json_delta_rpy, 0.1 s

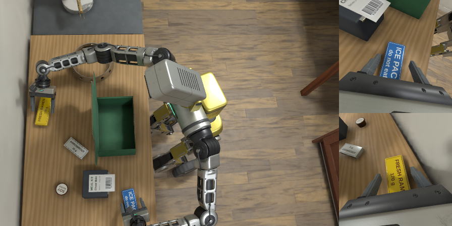R 636 -287 35, 36 66 -66, 88 -48 0, 80. L 412 291 36, -9 -68 -73, -99 14 0, 78. Base. Camera 476 385 1650, -24 -25 -94, -91 41 12

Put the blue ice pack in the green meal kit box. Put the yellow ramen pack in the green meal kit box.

{"right": {"position": {"x": 1.2, "y": 2.3, "z": -6.3}}, "left": {"position": {"x": -0.1, "y": -2.4, "z": -5.9}}}
